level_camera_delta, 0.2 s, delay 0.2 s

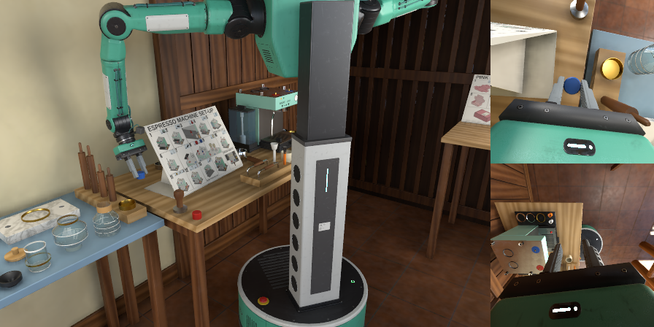R 449 121 1958, 0 100 0, 87 0 -48, 40. L -410 533 1336, 36 89 -29, -64 0 -77, 31. Base. Camera 628, -1 35 94, 100 2 0

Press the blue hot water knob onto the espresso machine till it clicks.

R500500501500500500500 L470408535500500499490 B500500500
